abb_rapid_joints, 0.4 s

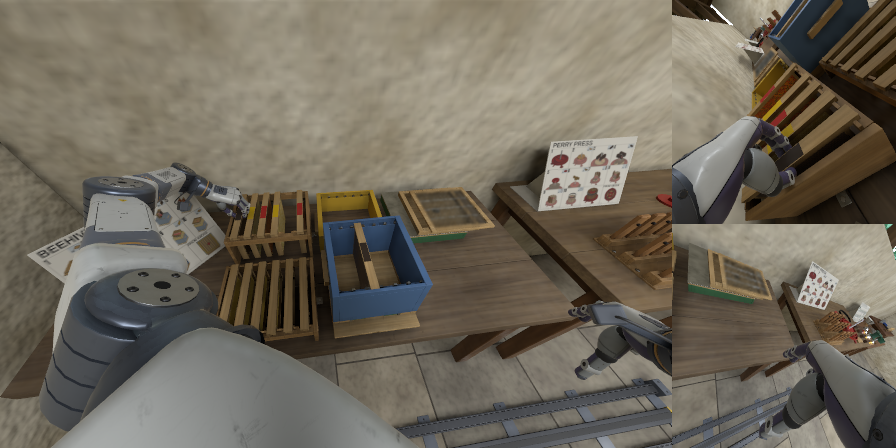R joints 27 43 -20 131 36 -101 41, 480 -241 304, 0 0 -100, 100 0 0, 96, tips 15 -12 123, 24 106 124, 7 107 125, -10 40 66, -22 39 60. L joints 45 77 -78 33 159 -71 -119, 407 707 157, 18 3 -98, -67 74 -10, 21, tips 15 -28 123, 24 -64 126, 7 -64 125, -10 -41 66, -21 -39 59. Torso joints 790. Base. Head 36 46. Camera 115 45 743, 57 41 -72, 58 -81 0
T_ROB_R: MoveAbsJ [27.3,43.1,-19.9,131.4,35.9,-100.5,40.7], vmax, fine, tool0;
T_ROB_R: g_MoveTo 96.0;
T_ROB_R: Set_thumb [15.1,-12.0,122.8];
T_ROB_R: Set_index [24.1,105.7,124.3];
T_ROB_R: Set_middle [6.7,106.6,125.2];
T_ROB_R: Set_ring [-10.2,40.1,65.6];
T_ROB_R: Set_little [-21.7,38.7,59.8];
T_ROB_L: MoveAbsJ [44.9,77.3,-77.5,33.5,159.2,-71.0,-118.7], vmax, fine, tool0;
T_ROB_L: g_MoveTo 20.9;
T_ROB_L: Set_thumb [14.7,-28.3,123.5];
T_ROB_L: Set_index [23.8,-64.0,125.6];
T_ROB_L: Set_middle [6.5,-64.3,125.3];
T_ROB_L: Set_ring [-10.2,-40.6,66.0];
T_ROB_L: Set_little [-21.5,-38.7,59.4];
Set_torso [789.9];
Set_base [0.0,0.0,0.0];
Set_head [35.5,45.9];

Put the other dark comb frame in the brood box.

T_ROB_R: MoveAbsJ [27.2,43.4,-19.5,131.6,36.2,-100.5,40.6], vmax, fine, tool0;
T_ROB_R: Set_thumb [15.2,-11.4,123.1];
T_ROB_R: Set_index [24.1,106.0,124.2];
T_ROB_R: Set_middle [6.6,106.8,125.1];
T_ROB_R: Set_ring [-10.2,40.2,65.8];
T_ROB_R: Set_little [-21.4,38.7,59.8];
T_ROB_L: MoveAbsJ [46.7,83.7,-73.8,42.3,154.0,-70.4,-112.9], vmax, fine, tool0;
T_ROB_L: g_MoveTo 4.5;
T_ROB_L: Set_thumb [16.8,-46.6,118.8];
T_ROB_L: Set_index [21.7,-51.8,122.8];
T_ROB_L: Set_middle [5.5,-55.3,122.2];
T_ROB_L: Set_ring [-10.1,-40.5,61.2];
T_ROB_L: Set_little [-20.3,-39.7,54.6];
Set_torso [788.9];
Set_base [0.2,-0.2,0.0];
Set_head [35.4,45.9];
